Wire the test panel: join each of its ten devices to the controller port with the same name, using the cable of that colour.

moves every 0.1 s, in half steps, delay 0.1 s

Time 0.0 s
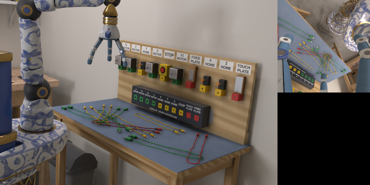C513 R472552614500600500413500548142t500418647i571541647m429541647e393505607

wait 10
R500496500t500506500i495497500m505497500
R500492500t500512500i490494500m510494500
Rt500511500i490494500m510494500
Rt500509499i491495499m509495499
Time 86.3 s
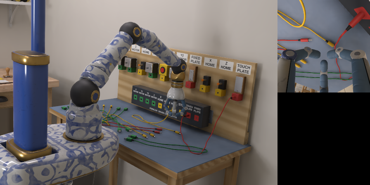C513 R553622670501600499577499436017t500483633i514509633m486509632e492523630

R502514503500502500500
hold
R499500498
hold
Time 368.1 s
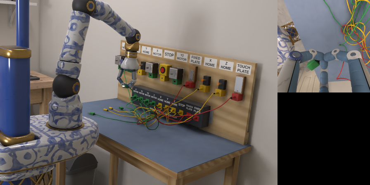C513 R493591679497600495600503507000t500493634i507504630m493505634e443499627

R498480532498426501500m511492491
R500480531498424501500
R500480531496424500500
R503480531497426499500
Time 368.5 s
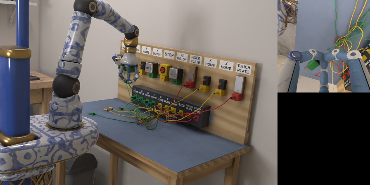C513 R493588685500600492585504552000t500493634i507504630m493505634e444500630

R506482532497426499500
R513486529497426499500
R520490525499426498500
R528496518499426498500
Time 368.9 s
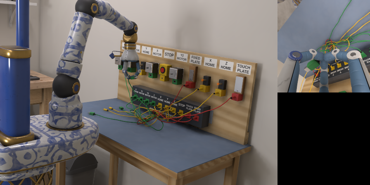C513 R494583692506599491539506592000t500493634i507504630m493505634e445501633

R532500511498428497500
R534506502500432496500
R533512496501434497500
R532514492499436498500
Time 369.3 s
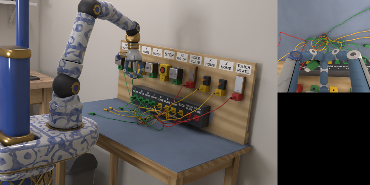C513 R501583695512599495486507599000t500493634i507504630m493505633e448501634

R532514492501438497500e504498495
R531514490501440497500
R530514488501444497500
R533516489501446497500
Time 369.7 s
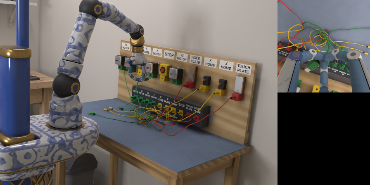C513 R508587693515599501443507582000t500493634i507504630m493505633e449501633

R532516492501450497500
R534514493501456497500
R535512495502460499500
R540514496502468499500
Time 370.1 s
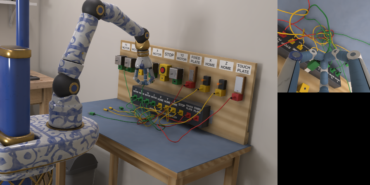C513 R515590691515599507417509556000t500493634i507504630m493505633e453502632

R546514502502478499500
R552510512t500507495i497498498m510493493
R552508520t500505496i499500500m507495495
R533504515t500505497i501500500m506495496
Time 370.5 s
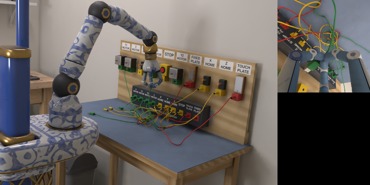C513 R525593692513599510409508541000t500493634i507504630m493505634e460505634

hold
hold
Ri499500500
hold
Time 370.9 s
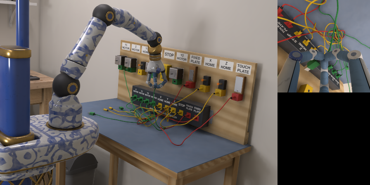C513 R529593694514599510409508541001t500493634i508505630m493506634e463507637

R503500501
R511498510m507494495
R518498517
R516498514
